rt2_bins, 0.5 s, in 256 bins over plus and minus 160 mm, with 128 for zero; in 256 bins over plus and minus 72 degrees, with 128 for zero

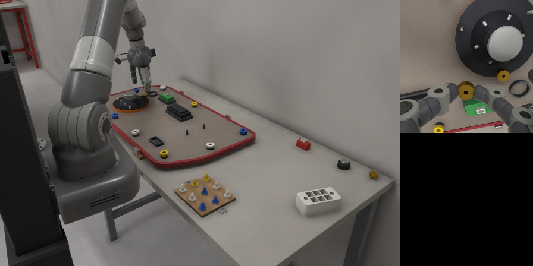R 434 549 989, 11 2 -99, 17 98 4, 18, tips 0 -23 175, 30 95 176, 0 19 177, -30 95 177. Base. Camera -54 -757 1516, 43 76 -48, 86 -51 -2

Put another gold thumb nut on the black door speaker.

0 73 202 121 128 128 123 250 128 128 128 128 128 128 128 128 128 128 128 128 128 128 128
